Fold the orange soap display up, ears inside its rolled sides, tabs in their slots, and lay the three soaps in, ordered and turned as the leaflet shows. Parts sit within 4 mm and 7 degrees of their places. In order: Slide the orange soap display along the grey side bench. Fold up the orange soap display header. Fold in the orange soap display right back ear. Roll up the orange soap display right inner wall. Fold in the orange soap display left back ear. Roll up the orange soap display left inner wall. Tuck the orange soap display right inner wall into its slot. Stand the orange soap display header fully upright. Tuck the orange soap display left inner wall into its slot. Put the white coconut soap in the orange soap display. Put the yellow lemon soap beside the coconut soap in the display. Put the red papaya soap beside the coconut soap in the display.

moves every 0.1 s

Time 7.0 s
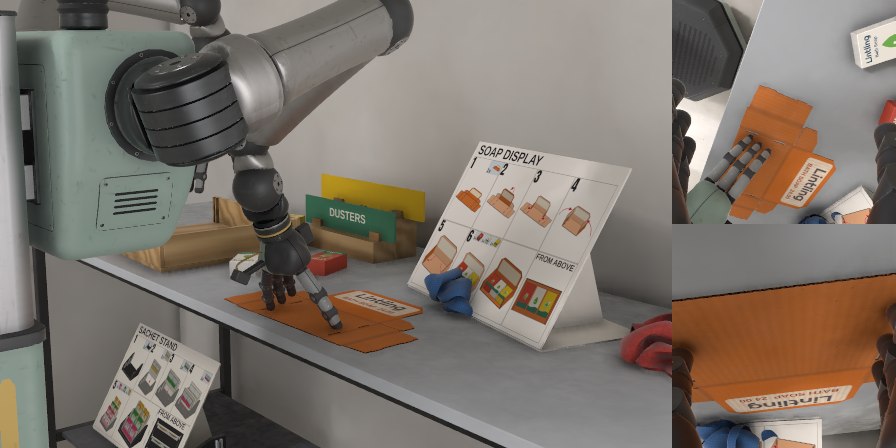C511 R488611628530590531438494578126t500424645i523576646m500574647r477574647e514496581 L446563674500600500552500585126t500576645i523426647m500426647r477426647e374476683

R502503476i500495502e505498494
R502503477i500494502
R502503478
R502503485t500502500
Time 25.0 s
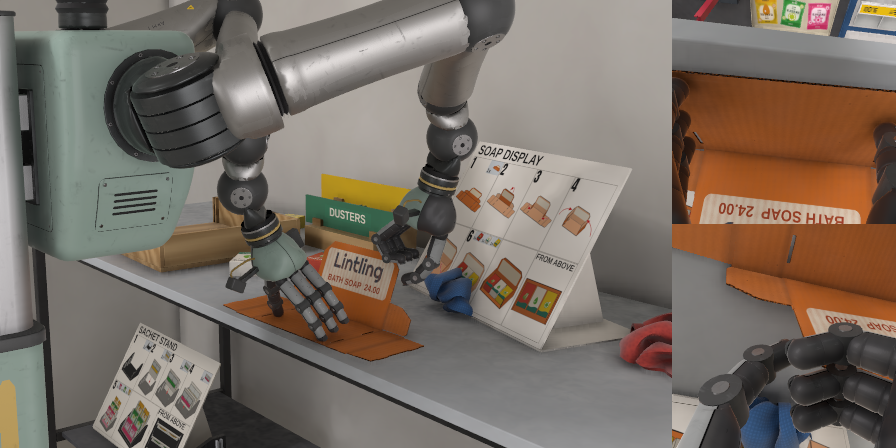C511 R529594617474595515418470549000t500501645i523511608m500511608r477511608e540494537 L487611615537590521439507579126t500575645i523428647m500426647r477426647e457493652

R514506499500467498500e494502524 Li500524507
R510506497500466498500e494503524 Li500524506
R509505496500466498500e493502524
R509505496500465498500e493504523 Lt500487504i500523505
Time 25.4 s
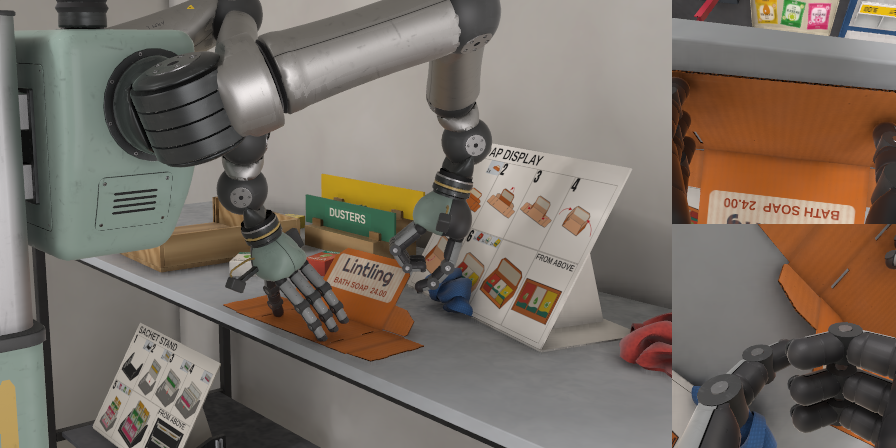C511 R535597615473596500404473497000t500500645i523511608m500511608r477511608e538495547 L487611615537590521439507579126t500575645i523428648m500426647r477426647e457493652

R508505496500465498500e493507523
R506504497499474499500e494504517 Lt500488504i500522505
R503502499499488499500
Li500521505
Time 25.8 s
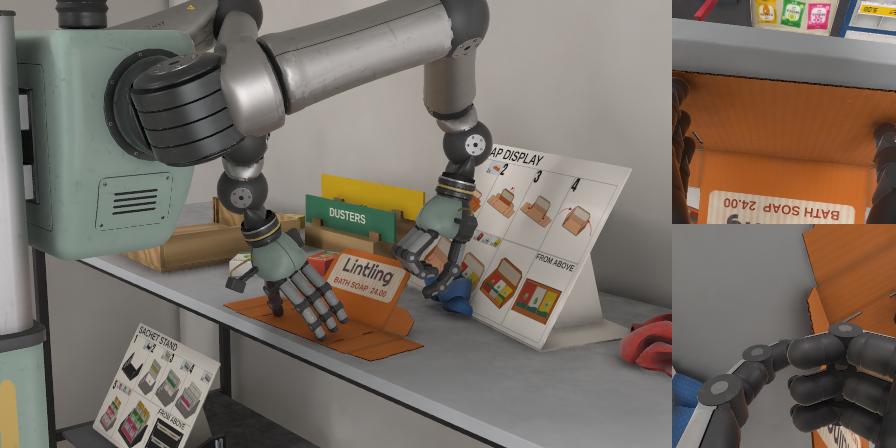C511 R537598614475597492409474468000t500500645i523511608m500511608r477511608e536496554 L487611615537590521439507579126t500575645i523428648m500426647r477426647e457493652

hold
R500500501500500500500 Lt500489504
Li500520505
R499509501
R497525501 Li500519505
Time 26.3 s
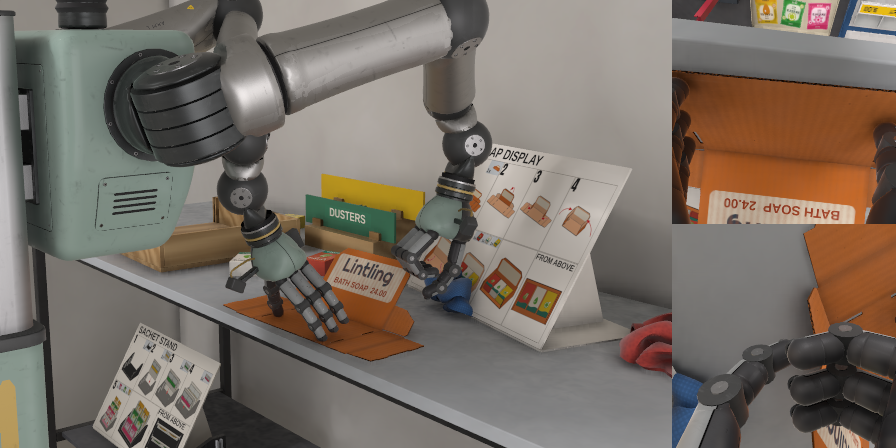C511 R537599614476597492409474468000t500500645i523511608m500511608r477511608e536497554 L487611615537590521439507579126t500575645i523428647m500426647r477426647e457493652

R493531499 Lt500489504
R487524495 Lt500490504
R482512491501501500500 Li500518505
R480501489500503500500
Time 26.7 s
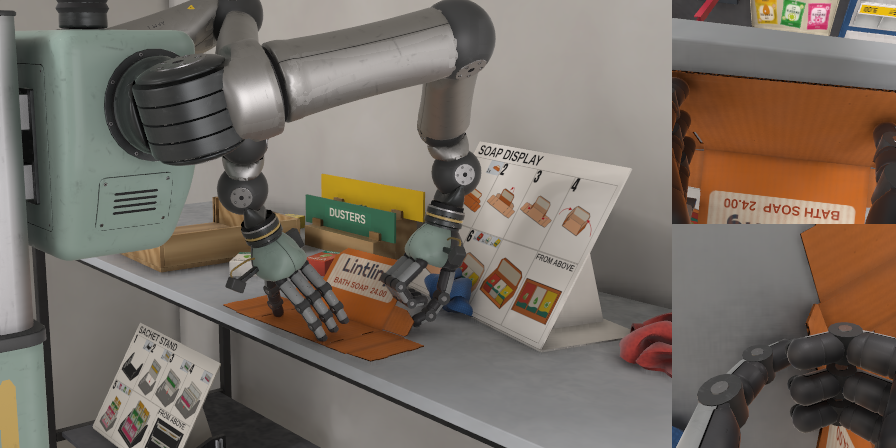C511 R533609612476597492409474468000t500500645i523511608m500511608r477511608e538503552 L487611615537590521439507579126t500575645i523428647m500426647r477426647e457493652

R479494489500508501500
R480489491500514501500 Lt500491503i500517504
R480487495499518502500
R478487502499519502500 Li500516504
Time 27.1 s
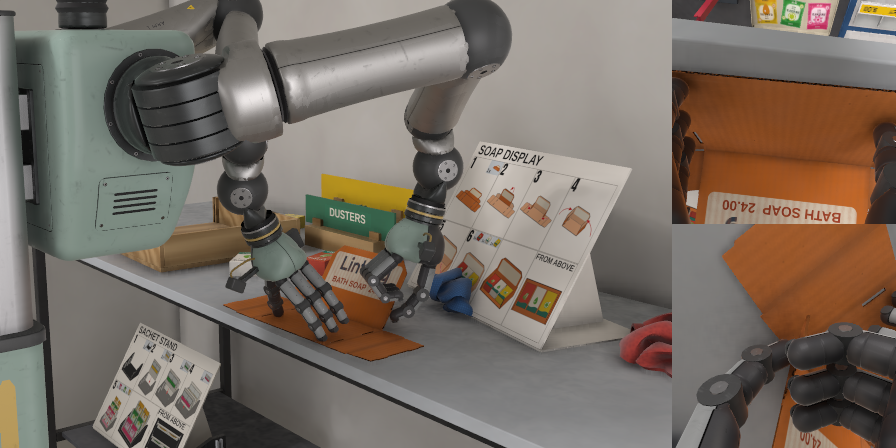C511 R523605608473596497405473487000t500500645i523511608m500511608r477511608e541503543 L487611615537590521439507579126t500575645i523428647m500426647r477426647e457493652

R478492510500519502500 Lt500492503
R480496516500519502500e502506498 Li500515505
R484501521500519502500e500507505
R489505523500519502500 Li500514505
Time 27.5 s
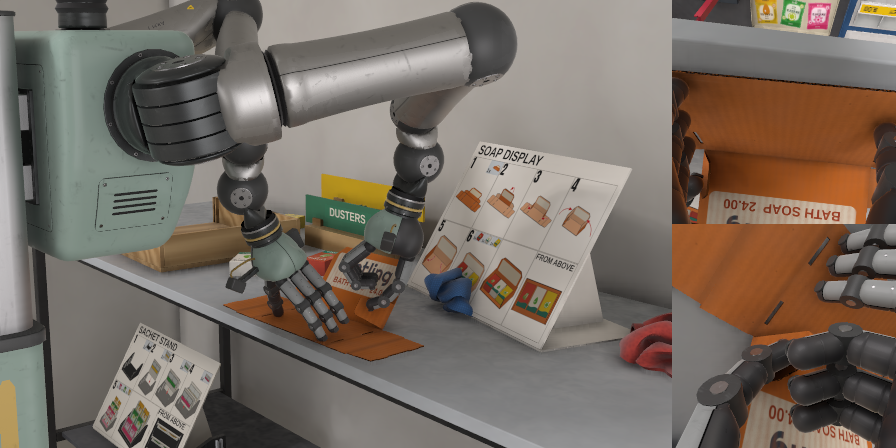C511 R514603614471596505406470515000t500500645i523511608m500511608r477511608e542505542 L487611615537590521439507579126t500575645i523428647m500426647r477426647e457493652

R494506519500515502500
R498503510
R500494498501499500500 Lt500493502i500513504
R500482486500494499500
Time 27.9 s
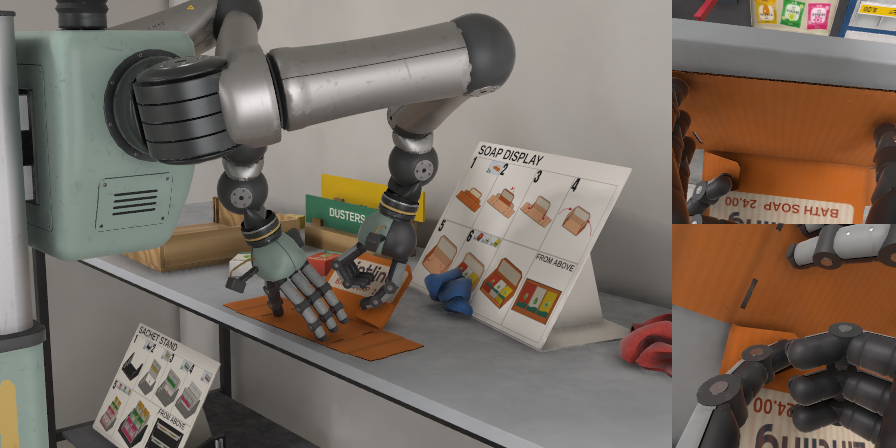C511 R513604619470595508409469527000t500500645i523511608m500511608r477511608e542507543 L487611615537590521439507579126t500575645i523428647m500426647r477426647e457493652

R504474479500487498500
R511473479500479497500 Li500513504
R519478480499474498500 Lt500494503i500512504
R524485482499471499500
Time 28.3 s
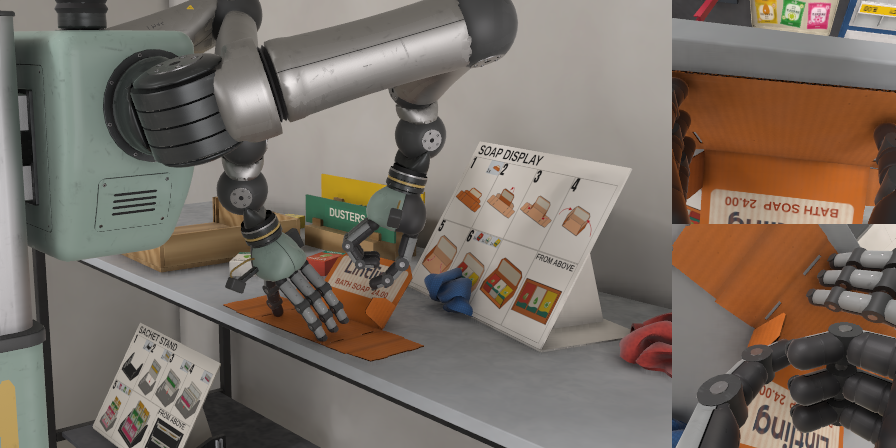C511 R517593608472596501404472498000t500500645i523511608m500511608r477511608e541498538 L487611615537590521439507579126t500575645i523428647m500426647r477426647e457493652

R526496484498470501500e491483512
R526509487497470505500e490490523 Li500511504
R526517489496470507500 Lt500494502
R527521489496470507500 Li500510504
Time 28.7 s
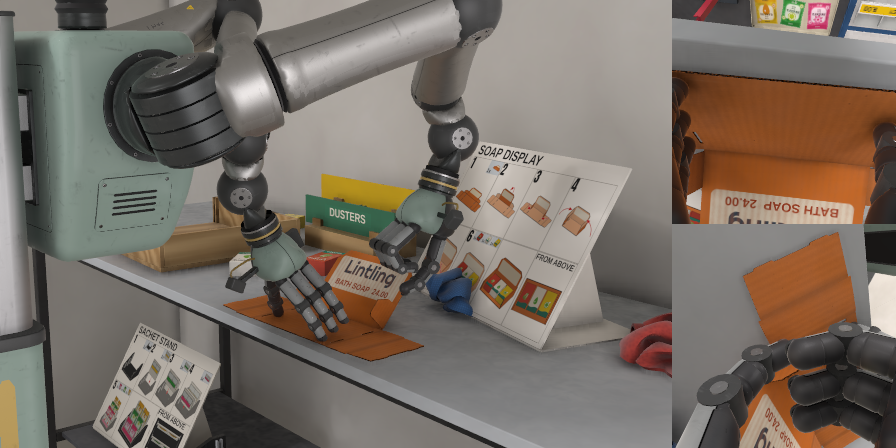C511 R529595601470594484416466458000t500500645i523511608m500511608r477511608e537493546 L487611615537590521439507579126t500575645i523428647m500426647r477426647e457493652

R521517491497476505500
R509508496499488502500 Lt500495502
Li500510503
hold
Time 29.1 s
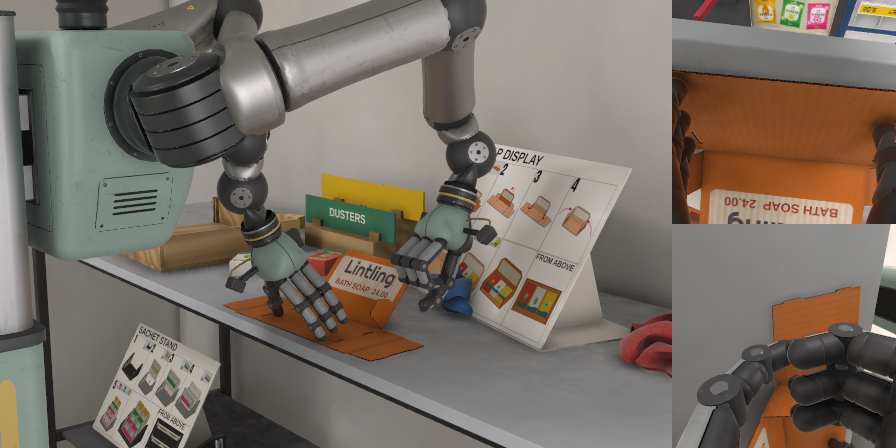C511 R534599599470592475429461441000t500500645i523511608m500511608r477511608e535494554 L487611615537590521439507579126t500575645i523427648m500426647r477426647e457493652

R500500501500500500500 Lt500496502i500509503
hold
Li500508503
R499507500 Lt500496501
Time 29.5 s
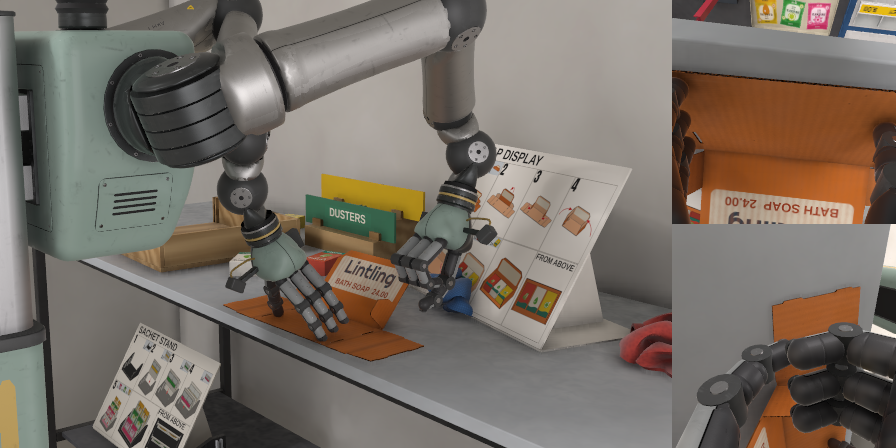C511 R534599599470592476429461441000t500500645i523511608m500511608r477511608e535494554 L487611615537590521439507579126t500575646i523428647m500426647r477426647e457493652

R499518500e506519501
R499525499 Lt500497501i500507502
R500525499 Lt500497501
R500520500500499500500
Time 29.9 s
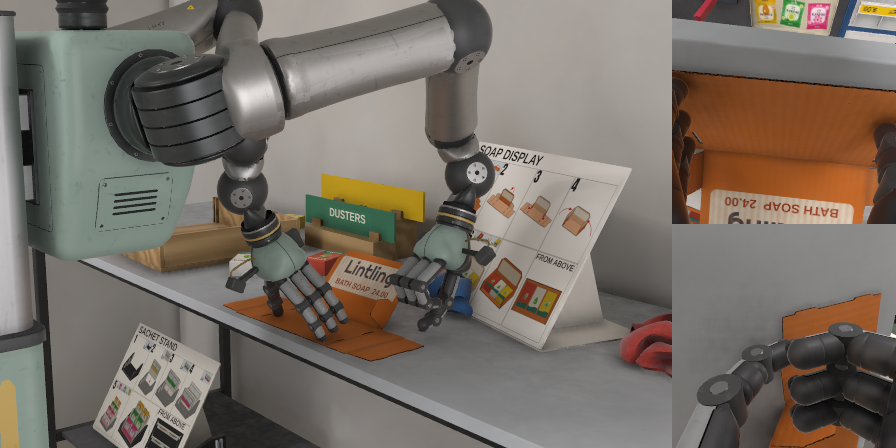C511 R534607598470592475429461441000t500500645i523511608m500511608r477511608e537502554 L487611615537590521439507579126t500575645i523427647m500426647r477426647e457493652

R499515500 Lt500497501i500506502
R499509501
R500504501
Li500506503
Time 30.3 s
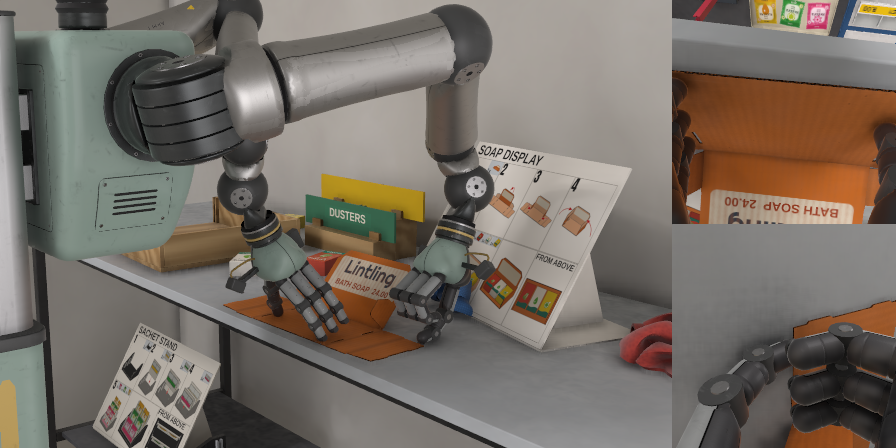C511 R534612598470592475429461441000t500501644i523511608m500511608r477511608e537505555 L487611615537590521439506579126t500575645i523427647m500426647r477426647e457493652

Rt500498501
Li500505503
R498501499t500497502 L498517501500499500500t500498501
R496501497 L498517501500495500500
R494500496 L498517501500493500500t500498501i500505502
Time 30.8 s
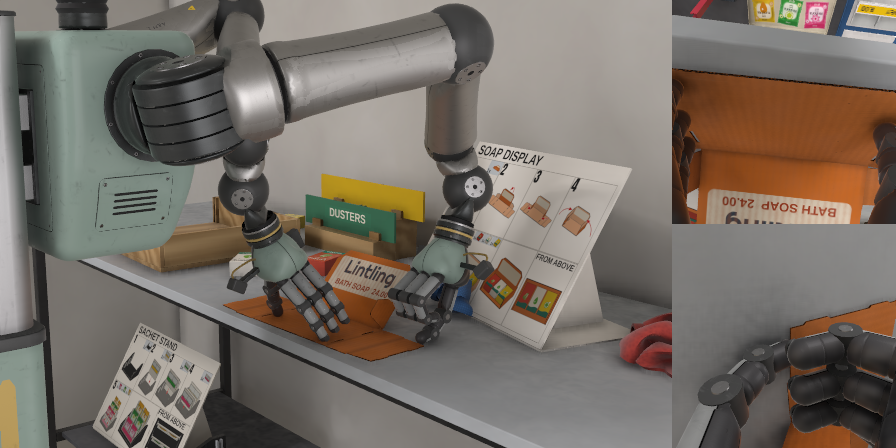C511 R533612598470592475429461441000t500501645i523511608m500511608r477511608e537504555 L488611615536590523437506577126t500575645i523424646m500426647r477426647e457493651

R492500494t500497502 Lt500497502
R492501494 Li500509503
Lt500496502i500510504
Li500511504
Rt500503499
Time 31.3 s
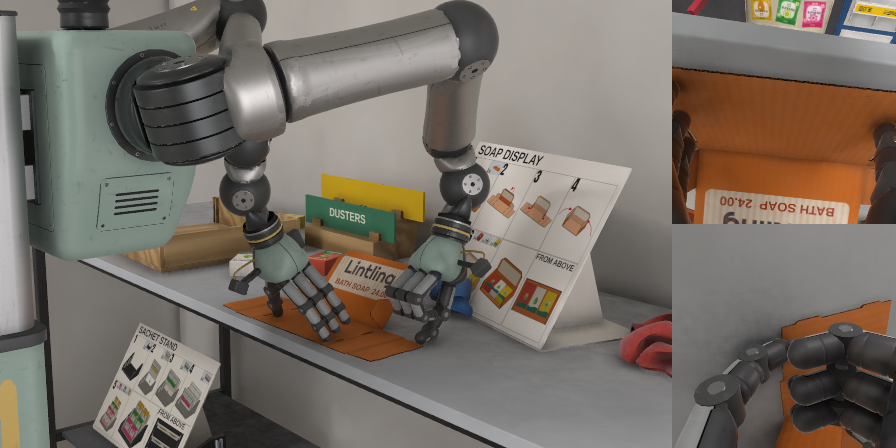C511 R532611597471593476429462441000t500496647i523511608m500511608r477511608e538503552 L488611615536590524436505577126t500575645i523423645m500426647r477426647e458493650

Rt500504499 Li500512504
R495503497t500505498 Li500513504
R495501497498500500500t500506498 Lt500497501i500514504
R495499498497500500500 Li500514505
R496497498497500499500t500508497 Li500515505
R496495498497500499500t500509496 Li500516506
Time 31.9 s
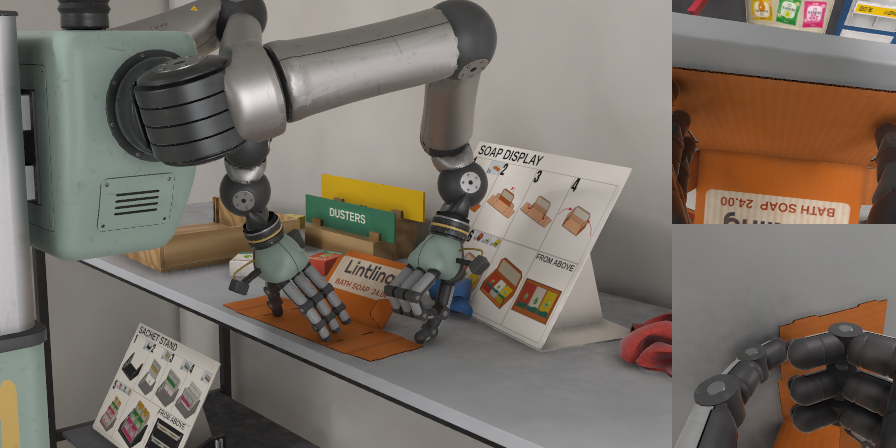C511 R532610597472592474428462442000t500495648i523511608m500511608r477511608e537503553 L488611615536590524436505577126t500576645i523423645m500426647r477426647e458493650

R496494498497500499500t500510495
R495494499497500499500t500511495 Li500517506
R495494499497500499500t500512494
R495495499497500499500t500513494 Li500518507
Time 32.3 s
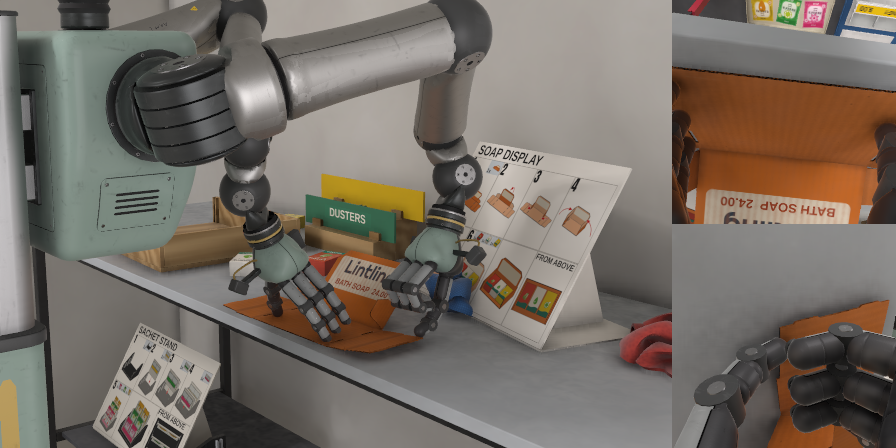C511 R532608597474592472427462443000t500495648i523511608m500511608r477511608e536501555 L488611615536590523436506577126t500576645i523423645m500426647r477426647e458493650

R495495499497500499500t500514493
R494494499497499499500t500515492 Li500519507
R494494500496499499500t500515492
R493493500496500499500t500516491 Lt500496502i500520506
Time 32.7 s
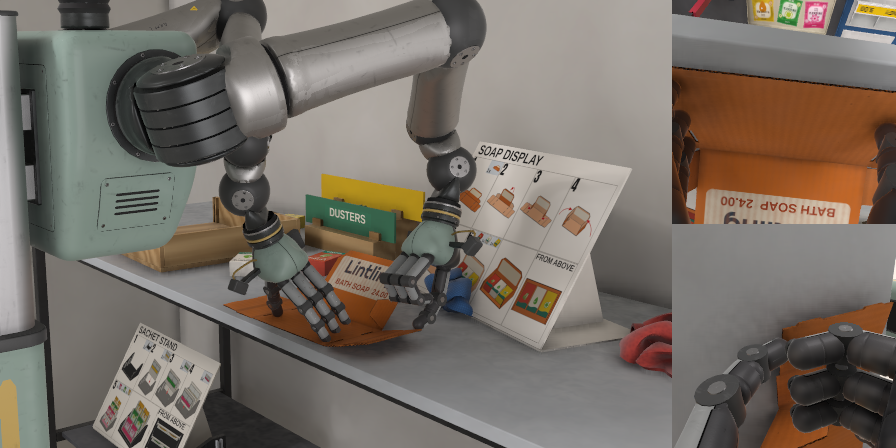C511 R531605598477592468426462444000t500496647i523511608m500511608r477511608e534499558 L488611615537590523437506577126t500576645i523423646m500426647r477426647e458493650

R493492501496500499500t500516491
R493493501496500499500t500516491 Li500521506
R492493501496500499500t500516491 Lt500495502i500521506
R492493501496500498500t500516491
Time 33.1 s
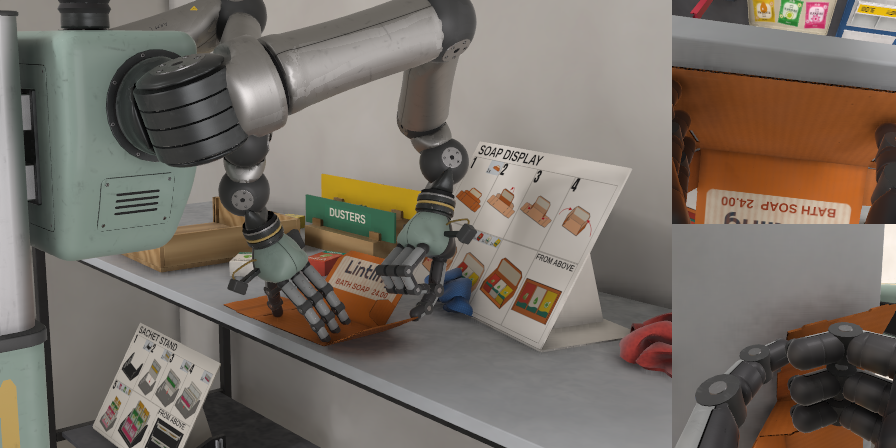C511 R530602599480591464425462446000t500498646i523511608m500511608r477511608e532497561 L488611615537590523437506578126t500576645i523424646m500426647r477426647e458493650

R491492502496500498500 Li500522506
R491492503495500498500
R491492503495500498500t500515491e486494517 Li500523506
R492494502496500499500t500515491e488494513 Li500523507
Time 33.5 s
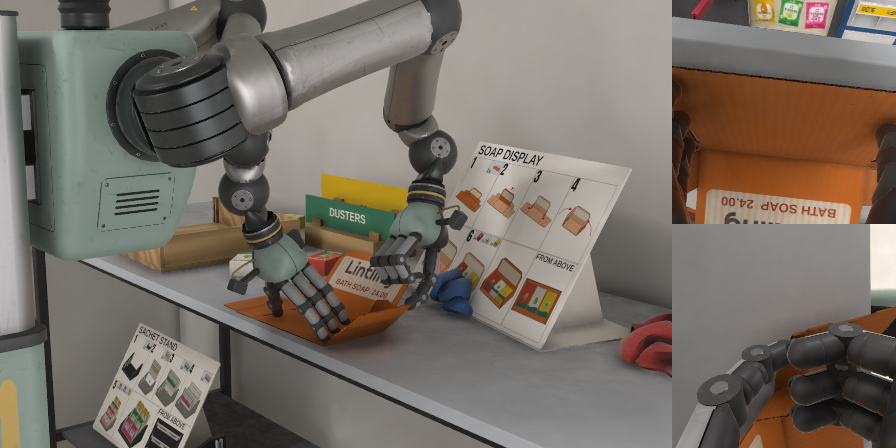C511 R529599601484590460423463448000t500500645i523511608m500511608r477511608e527495567 L488611615537590522438506578126t500577645i523424646m500426647r477426647e458493650

R493497499 Lt500494502i500524507
hold
Li500525507
hold
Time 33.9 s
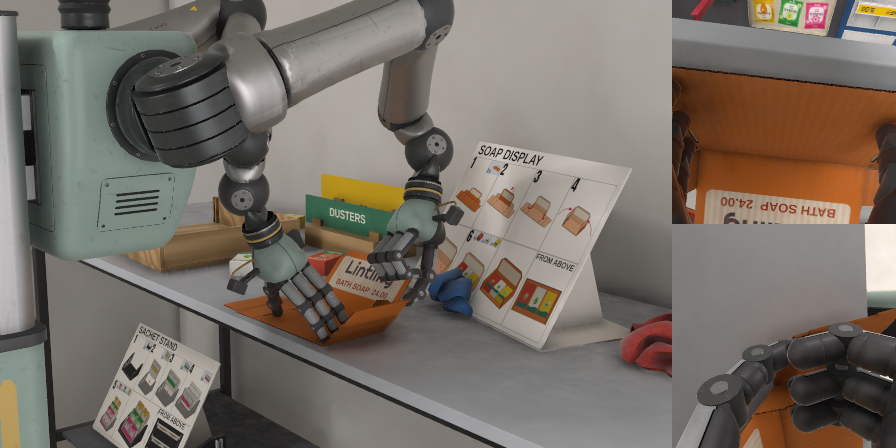C511 R528598601485590459423463448000t500500645i523511608m500511608r477511608e526494568 L487611615537590522438506578126t500576644i523424645m500426647r477426647e458493650

R500502498500500502500 Li500526507
R508505500501501503500 Lt500494503
R513511498504502505500 Li500527508
R512520495508502507500t500509494 Lt500493503
